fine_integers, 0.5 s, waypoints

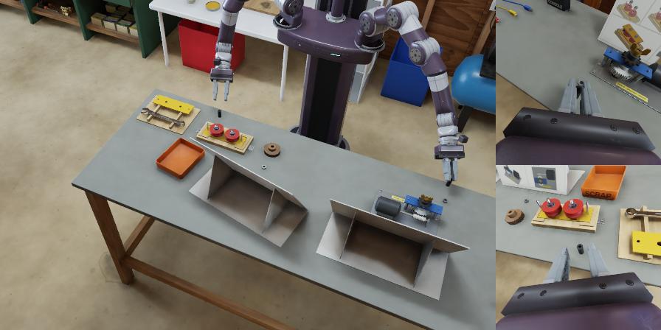R 466 -328 78, 76 27 -60, 34 -94 1, 36. L 507 653 75, 77 35 -54, 42 -91 0, 13. Base. Camera 1849 407 1452, -60 -26 -76, -41 91 1
46639,-32806,7781,-26393,-4662,-13300,3575,50711,65296,7500,-25273,-5528,-13861,1343,0,0,0

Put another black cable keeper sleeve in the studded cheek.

49886,-31601,3930,-26364,-4660,-13391,3575,50733,65247,9046,-25293,-5504,-13882,0,-2,-5,0
